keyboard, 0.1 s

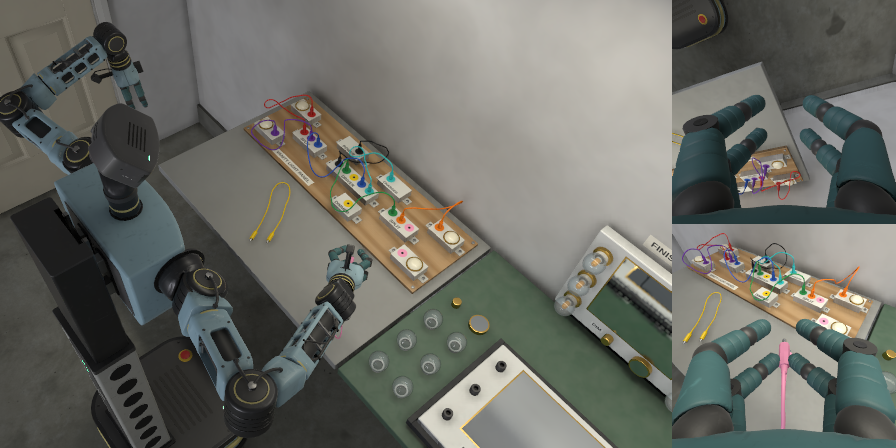R 127 1253 874, 21 46 86, 97 0 -23, 22, tips 19 -19 131, 19 19 131, -19 11 129, -19 -11 129. L -498 1272 1425, 13 99 5, -37 0 93, 33, tips 19 25 131, 19 -25 131, -19 -25 131, -19 24 131. Base. Camera 1500, 6 79 61, 100 -7 0

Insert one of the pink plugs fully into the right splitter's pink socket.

R> a5 r20 s2 k1 q2 x1
